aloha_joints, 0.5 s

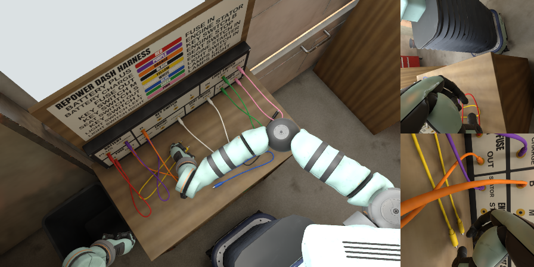R joints 94 12 -91 76 75 -109 101, 555 32 28, 15 -55 -82, 97 25 1, 11, tips 15 23 90, 14 56 92, 5 37 62. L joints 58 103 -51 117 138 -70 -96, 445 344 144, 60 3 -80, 52 74 42, 10, tips 14 -23 90, 14 -56 91, 5 -36 63. Torso joints 209. Base. Camera 302 155 1075, 25 -18 -95, -59 -81 0
[1.011, 1.792, -0.889, 2.041, 2.412, -1.216, -1.668, 0.13, 0.014, -0.023, 0.090, 0.014, -0.056, 0.091, 0.005, -0.036, 0.063, 1.647, 0.205, -1.586, 1.321, 1.315, -1.911, 1.765, 0.13, 0.015, 0.023, 0.090, 0.014, 0.056, 0.092, 0.005, 0.037, 0.062, 0.209, 0.000, 0.000, 0.000]

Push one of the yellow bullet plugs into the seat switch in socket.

[1.011, 1.792, -0.889, 2.040, 2.412, -1.216, -1.667, 0.13, 0.014, -0.023, 0.090, 0.014, -0.056, 0.091, 0.005, -0.037, 0.063, 1.606, 0.163, -1.615, 1.250, 1.236, -1.851, 1.753, 0.13, 0.014, 0.023, 0.090, 0.014, 0.056, 0.092, 0.005, 0.037, 0.061, 0.208, 0.000, 0.000, 0.000]
